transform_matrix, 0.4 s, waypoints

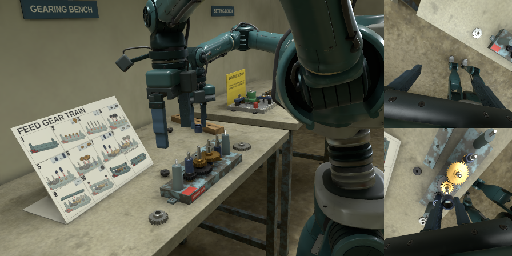R 405 -116 200, -1 -1 -100, -83 -56 1, 26. L 325 262 307, 0 0 -100, 0 -100 0, 110. Base. Camera 97 792 492, 32 -90 -30, -94 -32 -6
right matrix: 0.563 -0.826 -0.007 0.405 -0.826 -0.563 -0.006 -0.116 0.001 0.009 -1.000 0.200; gripper: 0.026
left matrix: 1.000 0.000 0.000 0.325 0.000 -1.000 -0.001 0.262 0.000 0.001 -1.000 0.307; gripper: 0.110
base: 0.000 0.000 0.000

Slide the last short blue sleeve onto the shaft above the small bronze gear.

right matrix: 0.563 -0.827 -0.003 0.406 -0.827 -0.563 -0.001 -0.115 -0.001 0.003 -1.000 0.162; gripper: 0.000
left matrix: 1.000 0.000 0.000 0.324 0.000 -1.000 -0.001 0.261 0.000 0.001 -1.000 0.307
